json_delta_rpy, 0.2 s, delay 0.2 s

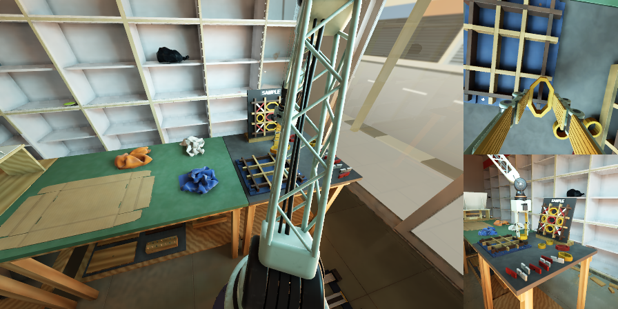R 349 -657 101, 0 -2 -100, 83 -56 1, 58. Base. Camera 37 145 651, 52 -59 -61, -75 -66 0

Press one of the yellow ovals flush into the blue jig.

{"arm": {"position": {"x": 8.6, "y": 33.7, "z": -5.5}, "grip": 0.28}}
